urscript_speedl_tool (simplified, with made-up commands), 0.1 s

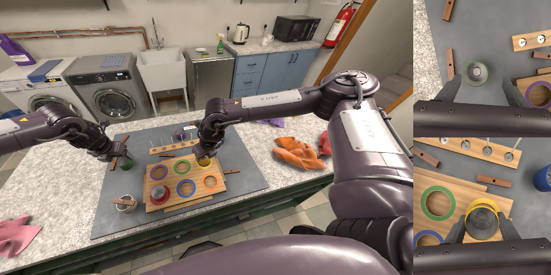R -12 522 366, -15 97 20, 81 0 59, 55. L -367 505 345, 0 96 27, 100 -1 1, 76. Base. Camera 599, 0 74 68, 100 0 0

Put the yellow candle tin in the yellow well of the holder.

right: speedl(in_tool([0.000, 0.000, 0.000, 0.00, 0.00, 0.00]), a=5)
right: rq_move(150)
left: speedl(in_tool([0.016, -0.034, 0.049, 0.05, -0.06, -0.13]), a=5)
left: rq_move(79)
set_base([0.000, 0.000, 0.00])
